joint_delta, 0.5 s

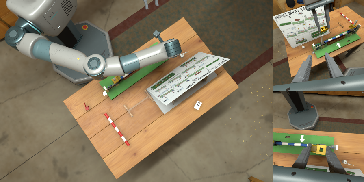R joints 101 -5 -90 44 -63 104 -100, 637 88 1066, -33 11 -94, 44 90 -5, 48. L joints 80 69 -45 132 -84 81 24, 508 263 1151, 49 -42 -77, -64 -76 0, 44. Torso joints 668. Base. Camera 760 -302 2292, -7 12 -99, 85 53 1

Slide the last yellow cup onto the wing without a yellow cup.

R485501509519493474471490 B500500500
